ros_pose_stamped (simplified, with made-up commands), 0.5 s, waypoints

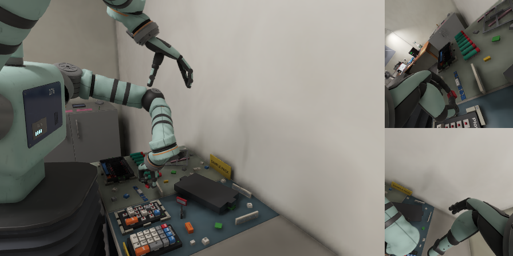R 405 4 1225, 0 0 -100, 100 0 0, 81, tips 13 -10 103, 18 89 104, 3 90 105. L 331 98 863, 0 1 -100, 70 -72 0, 5, tips 15 -26 90, 15 -50 92, 6 -37 54. Base. Camera 390 -612 1297, 12 95 -30, 99 -12 2
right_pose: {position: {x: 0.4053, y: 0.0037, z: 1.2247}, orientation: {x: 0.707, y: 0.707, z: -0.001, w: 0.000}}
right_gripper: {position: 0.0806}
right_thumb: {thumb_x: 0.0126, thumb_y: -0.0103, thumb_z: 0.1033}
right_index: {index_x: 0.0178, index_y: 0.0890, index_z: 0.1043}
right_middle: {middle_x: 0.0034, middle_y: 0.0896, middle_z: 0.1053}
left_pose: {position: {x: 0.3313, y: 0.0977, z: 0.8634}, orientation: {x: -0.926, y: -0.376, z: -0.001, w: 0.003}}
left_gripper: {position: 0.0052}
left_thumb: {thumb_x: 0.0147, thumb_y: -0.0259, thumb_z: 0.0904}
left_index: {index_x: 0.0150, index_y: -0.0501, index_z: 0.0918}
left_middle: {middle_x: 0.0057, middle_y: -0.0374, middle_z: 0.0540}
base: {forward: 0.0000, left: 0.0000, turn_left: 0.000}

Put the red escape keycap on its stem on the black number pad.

right_pose: {position: {x: 0.4052, y: 0.0031, z: 1.2246}, orientation: {x: 0.707, y: 0.707, z: -0.001, w: 0.000}}
left_pose: {position: {x: 0.3422, y: 0.0596, z: 0.8426}, orientation: {x: -0.980, y: -0.200, z: -0.001, w: 0.002}}
left_gripper: {position: 0.0000}
left_thumb: {thumb_x: 0.0150, thumb_y: -0.0293, thumb_z: 0.0891}
left_index: {index_x: 0.0155, index_y: -0.0465, index_z: 0.0902}
left_middle: {middle_x: 0.0057, middle_y: -0.0374, middle_z: 0.0539}
